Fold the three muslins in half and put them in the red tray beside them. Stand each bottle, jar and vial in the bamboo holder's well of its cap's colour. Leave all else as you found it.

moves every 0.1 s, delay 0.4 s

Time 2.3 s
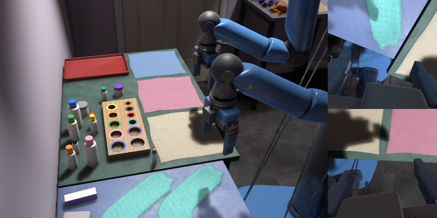C536 R539659509500600500455500590094e615624500 L538653418500600500455500590094e614617409

hold
R500500500500499500500 L500500501500499500500
R499500499500498500497 L499500502500498500497
R498501498500496500500 L499501503500496500500
R496501498500494500495 L499502504500494500497
R495501497500493500500 L498503506500493500500
R495501497500491500496 L497503508500491500496
R494502496500489500500 L497504509500489500500
R493503495500487500496 L496505510500487500496
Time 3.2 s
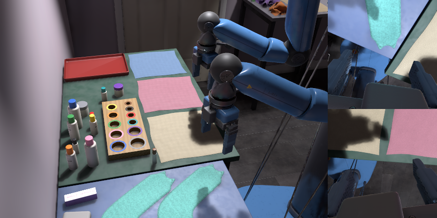C536 R538660509500600500451500587088e615624501 L538653419500600500451500587088e614617410

R492503495500486500500 L496505511500486500500
R491503494500485500495 L496505512500486500496
R491503494500485500500 L496505512500485500500
R491503494500485500496 L495505512500485501496
R491502495500485500500 L495506512500485501500
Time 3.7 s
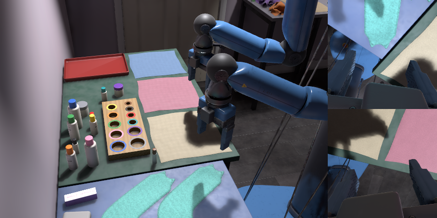C536 R535661507500600500435500576080e612624501 L536656424500600500434500576080e613616411

R492502495499485500496 L496506512501485500495
R492503494499485500500 L496505512501485500500
R491503494500485501496 L496505512500485500496
R491503494500485501500 L496505512500485500500
R491503494500486500496 L496505512500485500496
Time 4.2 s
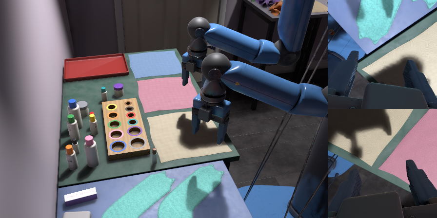C536 R530662504500600500416500554067e607624502 L534659430500600500416500554067e611615414

R491503494500486500500 L495505512500485500500
R491502495500485500495 L495505512500486501496
R492503495500485500500 L496506512500486501500
R492503494500485500496 L496506512500485500496
R492503494500485500500 L496505512500485500500
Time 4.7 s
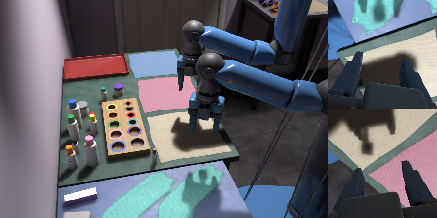C536 R525664500500600500404500528059e603625502 L531662437501600500404501527059e608613416

R491502495500486500500 L496504511501486500497
R492502495500487500500 L496505510501487500500
R493502495500489500496 L496504509500489500500
R495502496500491500500 L497503508500491500500
R496501497500492500500 L499502507500492500497
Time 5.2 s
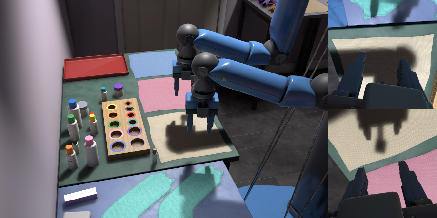C536 R520666497500600500400500500050e598624502 L529665444500600500400500500048e605611419

R497501498500494501500 L499502505500494500500
R498500499500496501500 L499501503500496501500
R499500499500498500500
L500500500500499500500
hold
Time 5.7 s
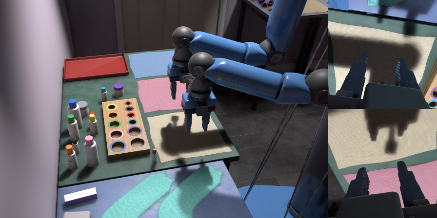C536 R517667495500600500402500481046e595624501 L527667448500600500402500481045e603609422

hold
L500500500
R500503501 L500503500
R500508501 L500507501
R501513501 L500513501
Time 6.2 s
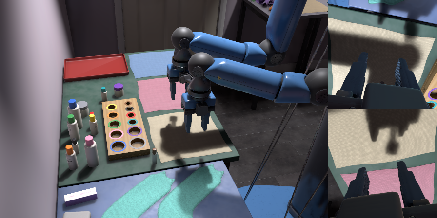C536 R516667495500600500402500478046e595624501 L527667448500600500403500478045e602609422

R500517501 L500518501
R500520501499499500500 L500520501
R500521501 L499520501
R500521501 L500521501
R500521501 L500521502
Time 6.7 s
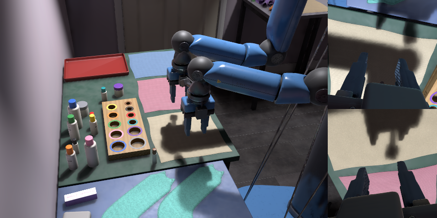C536 R516672495500600500402500478046e595624501 L527672449500600500402500478045e602609422

R500521501 L500521502
R500519502 L500519501
R500514501 L500514501
R500509501 L500509501
R500504500 L500504500
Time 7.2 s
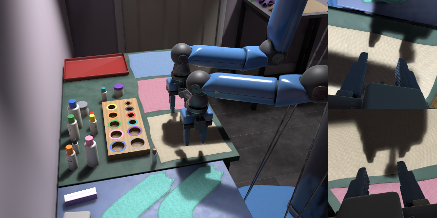C536 R516683496500600500403500477046e596624501 L527683450500600500402500478045e600607423

R500501500
hold
hold
hold
R500501500 L500501500
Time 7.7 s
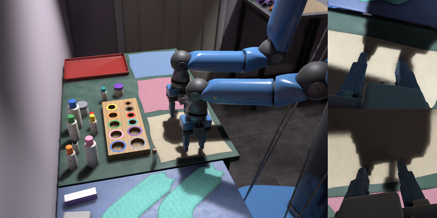C536 R516689496500600500403500477046e596624502 L527689450500600500402500478045e598606424

R500502500 L500502500
R500502500
R500502500 L500501500
R501503500
R501503500 L500501500
R500503500 L500501500
R500503500 L501502500
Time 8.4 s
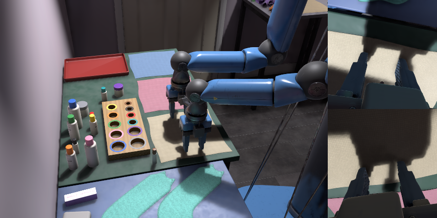C536 R516690496500600500403500477046e596624501 L527690450500600500402500478045e598605424

R500502500
R500502500 L500501500
R500503500500500500497 L500502500
L500502500
hold
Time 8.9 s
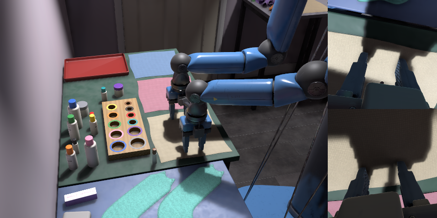C536 R516692496500600500403500477046e595624501 L527691450500600500402500478045e598605424

R500503500 L499501500
hold
hold
hold
hold
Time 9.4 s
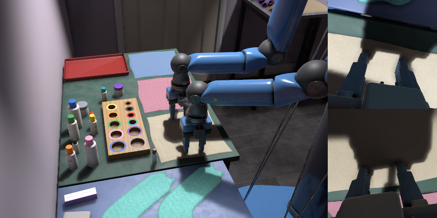C536 R516692496500600500403500477044e595624501 L527691450500600500402500478045e597605424

hold
L500501501
hold
L499501500
L499502500
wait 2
L500502500
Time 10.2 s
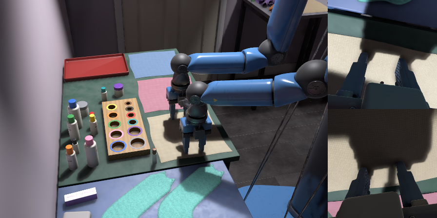C536 R516692496500600500403500477044e595624501 L527692450500600500402500478045e597605425

R500504500
hold
R500503500
R500503500500500500497 L499503500500500500496
hold
L500502500
hold
R499504500
hold
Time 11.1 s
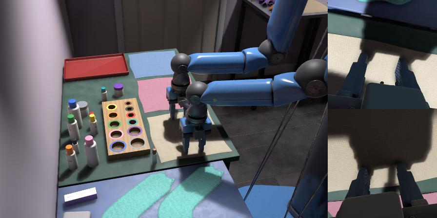C536 R516692496500600500403500478044e595624501 L527692450500600500402500478045e596604425

R499504500499500500496 L499502500500500500496
hold
R500503500
hold
R499504500500500500496 L499502500500500500496
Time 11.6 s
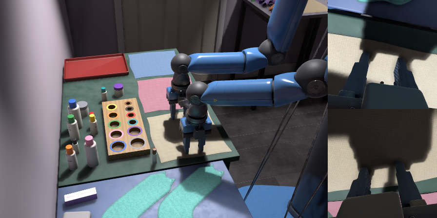C536 R516692496500600500403500478038e595624501 L527692450500600500402500478038e597604425

hold
R499504500500500500497 L500502500500500500497
hold
R500503500499500500497 L499502500500500500497
L499503500
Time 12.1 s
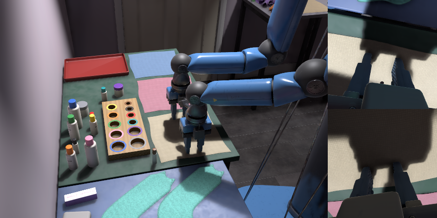C536 R516692496500600500403500478034e595624501 L527692450500600500403500478034e596604425

hold
R500504500500500500500 L499502500
R500504500500500500496 L499502500500500500497
L499502500500500500497
R499503500 L500502500500500500497
hold
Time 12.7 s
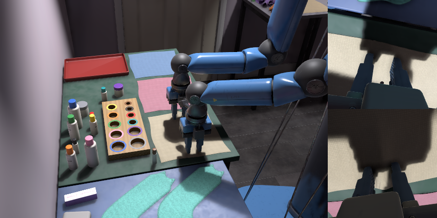C536 R516692496500600500403500478029e595624501 L527692450500600500403500478029e596604425

R499503500500500500495 L500502500501501500497
hold
L500503500500500500500
hold
R499503500499500500496 L500502500500500500497
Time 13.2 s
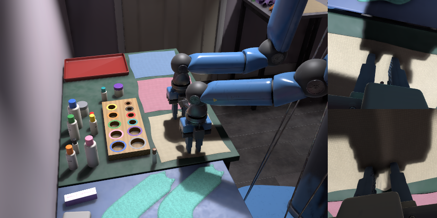C536 R516692496500600500402500478026e595624501 L527692450500600500403500478023e596604425

hold
L499503499500500500497
hold
R499503500500500500495 L500503500500500500497
hold
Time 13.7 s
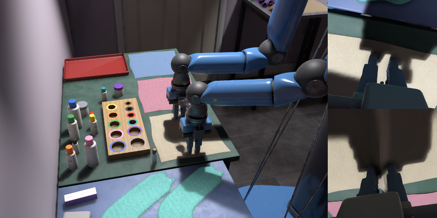C536 R516692496500600500402500478018e595624501 L527692450500600500402500478018e597604425

hold
hold
R499503500500499500493 L499502500500500500494
R499503500500499500493 L499503499500500500494
R500503500500500500495 L500503499500500500495
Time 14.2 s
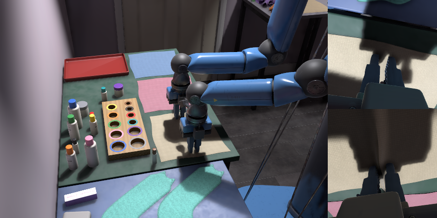C536 R516692496500600500402500478013e595624501 L527692450500600500402500478013e597604425

hold
L500502500
hold
L500503500
hold
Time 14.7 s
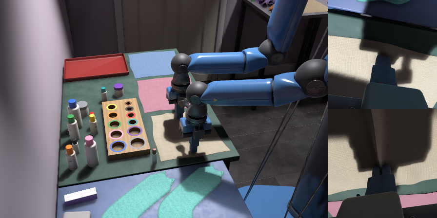C536 R516692496500600500402500478002e595624501 L527692450500600500402500478000e596604425

R500504500
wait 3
L499498501
L500496501501500499540
L499496501501499499540
L500496500500499500540
L499497500500500500540
L500500500500500500540
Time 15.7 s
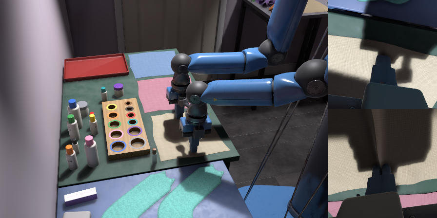C536 R516692496500600500402500478002e595624501 L527691450500600500402500478000e597604425

L499500500500500500537
L500502500
L499502500
L499503500
L499504500
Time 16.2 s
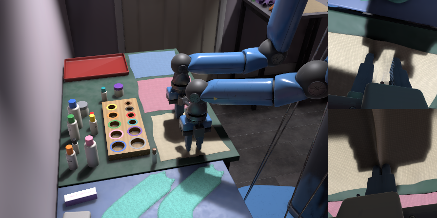C536 R516692496500600500402500478002e595624501 L527690450500600500403500477035e597605424

L500505500
hold
hold
hold
hold
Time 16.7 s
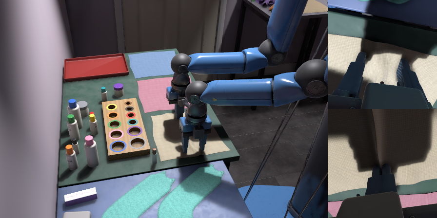C536 R516692496500600500402500478002e595624501 L527692450500600500403500478050e597604425

hold
L499501501
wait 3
L499502501
L499503501
L499504501
hold
hold
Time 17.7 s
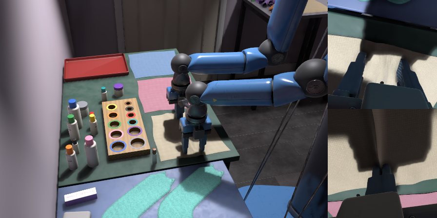C536 R516692496500600500402500478002e595624501 L527692450500600500403500477050e596604425

L499503501
hold
hold
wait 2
L499504501
hold
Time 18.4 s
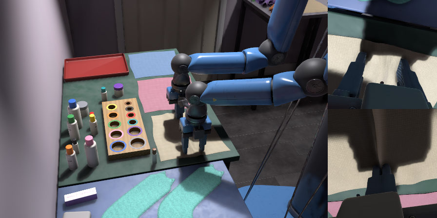C536 R516692496499600500402500478002e595624501 L527692450500600500403500477050e596604425

hold
L499503501
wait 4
L499504501
hold
L499503501501501500496
hold
hold
L500504500
hold
hold
L499504501500500499496
hold
L500504500501500500497
L501504500501500500490
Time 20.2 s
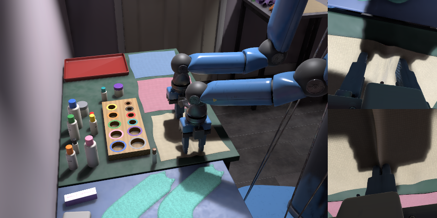C536 R516692496500600500402500478002e595624501 L526692450500600500402500478047e596604425

L501504500
L501504500500500499509
L501505500500500499505
hold
hold
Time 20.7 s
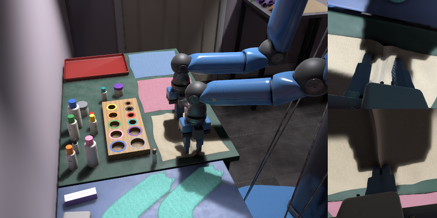C536 R516692496500600500402500478002e595624501 L526692450500600500403500477033e596604425

hold
hold
L501504500
L501504500501500500496
hold
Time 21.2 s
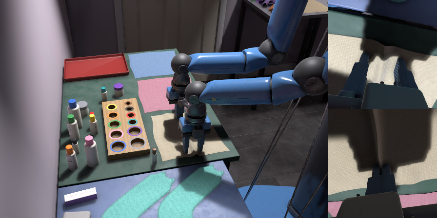C536 R516692496499600500402500478002e595624501 L526692450500600500403500477038e595603425

L501505500
hold
hold
hold
L501504500500500499495
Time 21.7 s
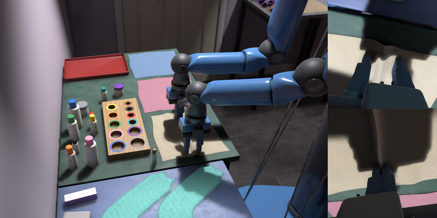C536 R516692496500600500402500478002e595624501 L526692450500600500403500477035e596604425

hold
hold
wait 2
L502505499
hold
hold
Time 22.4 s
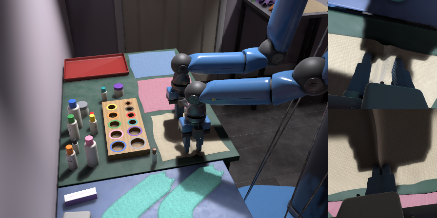C536 R516692496500600500402500478002e595624501 L526692450500600500403500477030e595603425

hold
hold
L502505500500500499496
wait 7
L502504499501500500495
L502505499
L501505499500500499500
L501505499
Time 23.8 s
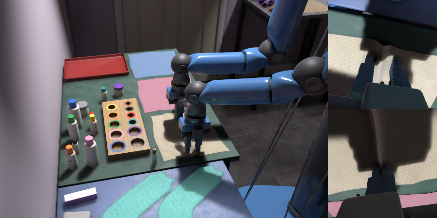C536 R516692496500600500402500478002e595624501 L526692450500600500403500477027e595603425

hold
hold
L501504499500500499496
hold
L502505499500500500497
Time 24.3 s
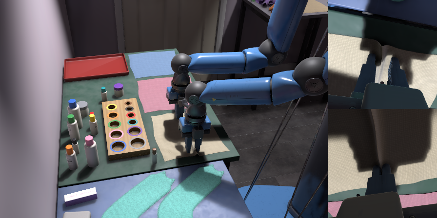C536 R516692496500600500402500478002e595624501 L526692450500600500403500477022e595603425

hold
hold
R499500500 L499500500500500500500
hold
hold
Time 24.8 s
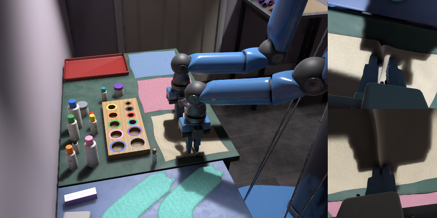C536 R516692496500600500402500478002e595624501 L526692450500600500403500477016e595603425

L500500500500500500503
hold
hold
L500501500500500500492
L500502500500500500492
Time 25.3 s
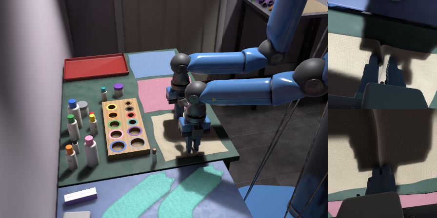C536 R516692496500600500402500478002e595624501 L526692450499600500403499477016e596604425

L500503500500500500497
R500501500
hold
hold
L501504499
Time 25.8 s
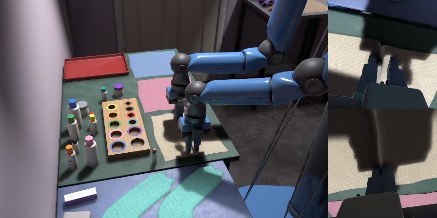C536 R516692496500600500402500478002e595624501 L526692450499600500403499477019e596604425

hold
L501504500500500500492
L501503500500500500492
L501503499500500500492
L501504499
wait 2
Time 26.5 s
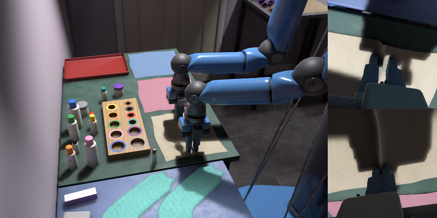C536 R516692496500600500403500478002e595624501 L526692450499600500403499477015e595603425

L500503499500500500495
hold
hold
hold
hold
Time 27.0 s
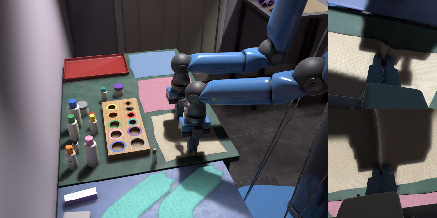C536 R516692496500600500403500478002e595624501 L526692450499600499403499477006e595603425

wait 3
R499499500 L500502499
R499497500 L500500499
R499494500 L500496499
R500492500 L500492500
R501489500 L500488500
R501487500 L501486500
R501485500 L501485500
